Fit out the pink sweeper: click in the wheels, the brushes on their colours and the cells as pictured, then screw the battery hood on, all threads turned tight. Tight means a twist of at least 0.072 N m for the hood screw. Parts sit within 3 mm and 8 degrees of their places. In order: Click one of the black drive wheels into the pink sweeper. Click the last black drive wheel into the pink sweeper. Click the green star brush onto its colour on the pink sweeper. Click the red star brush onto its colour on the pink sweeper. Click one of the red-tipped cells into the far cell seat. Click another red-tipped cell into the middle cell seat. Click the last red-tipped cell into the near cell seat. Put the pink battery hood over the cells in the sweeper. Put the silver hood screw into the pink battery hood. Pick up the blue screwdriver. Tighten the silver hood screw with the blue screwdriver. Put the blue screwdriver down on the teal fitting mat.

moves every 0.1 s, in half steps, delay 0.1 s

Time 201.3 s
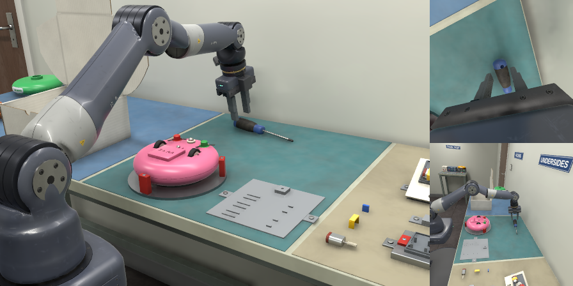C521 R514600572513598516568480571041e463530494

R469414450525500489500
R467422444523500488500
R469436445519500490500
R471452453513500494500
R477464464506500497500
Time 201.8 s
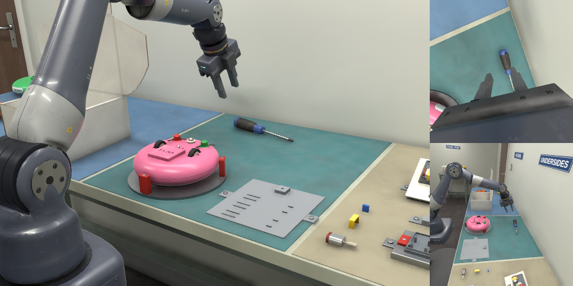C521 R505579558523590536564458564041e448499470

R483474474503500499500
R489486482
R496494491
hold
hold
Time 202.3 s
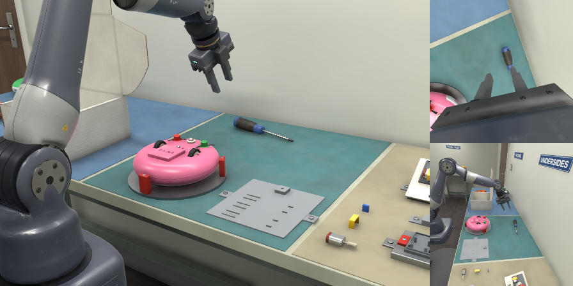C521 R502575554524590537564457563041e445496465

hold
hold
hold
hold
hold
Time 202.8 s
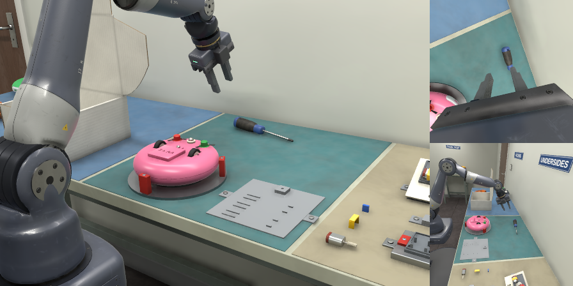C521 R502575554524590537564457564041e445496465

hold
hold
hold
hold
hold
